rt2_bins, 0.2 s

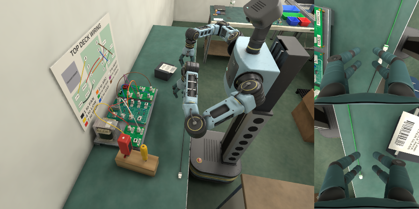R 362 -269 95, 7 7 -100, 100 -6 6, 26, tips 19 -21 131, 19 21 131, -19 21 131, -19 -21 131. L 375 58 93, 18 -14 -97, -96 -24 -14, 26, tips 19 21 131, 19 -21 131, -19 -21 131, -19 21 131. Base. Camera 371 840 822, 13 -67 -73, -98 -18 0

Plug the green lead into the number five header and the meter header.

0 118 94 112 122 132 137 195 128 128 128 128 128 128 128 128 128 128 128 128 110 110 114 142 143 110 196 128 128 128 128 128 128 128 128 128 128 128 128 128 128 128
